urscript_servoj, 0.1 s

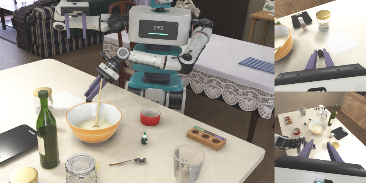R joints 31 86 18 122 -79 89 17, 416 -355 333, 67 24 -70, 34 -94 1, 60. L joints 69 -14 -81 77 -141 63 41, 475 -290 60, 44 -55 -71, -78 -62 0, 27. Torso joints 395. Base. Camera 1795 82 749, -89 -10 -44, -13 99 4
servoj([0.5334, 1.5037, 0.3217, 2.1249, -1.3711, 1.5614, 0.2936]) # right
rq_move(135) # right
servoj([1.2096, -0.2404, -1.4119, 1.3400, -2.4553, 1.0924, 0.7090]) # left
rq_move(201) # left
set_torso([0.395])
set_base([0.000, 0.000, 0.0000])

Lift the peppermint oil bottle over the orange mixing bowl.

rq_move(189) # left
set_base([0.000, 0.000, -0.0003])
